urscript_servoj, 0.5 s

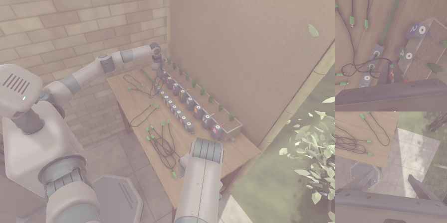R joints -4 115 15 124 -63 85 -143, 406 -445 259, 0 0 -100, 0 -100 0, 128. L joints 87 32 -80 48 -102 84 132, 838 379 100, 19 3 -98, 89 42 19, 12. Torso joints 634. Base. Camera 215 -557 885, 40 56 -73, 80 -59 -1
servoj([-0.0708, 2.0113, 0.2689, 2.1592, -1.1021, 1.4750, -2.5006]) # right
rq_move(0) # right
servoj([1.5161, 0.5508, -1.3941, 0.8443, -1.7854, 1.4655, 2.2961]) # left
rq_move(230) # left
set_torso([0.634])
set_base([0.000, 0.000, 0.0000])

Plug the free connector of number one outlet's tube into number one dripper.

servoj([-0.0720, 2.0119, 0.2693, 2.1588, -1.1023, 1.4744, -2.5006]) # right
servoj([1.5059, 0.7248, -1.2906, 1.0524, -1.6374, 1.3604, 1.2924]) # left
rq_move(254) # left
set_base([0.000, 0.000, 0.0005])
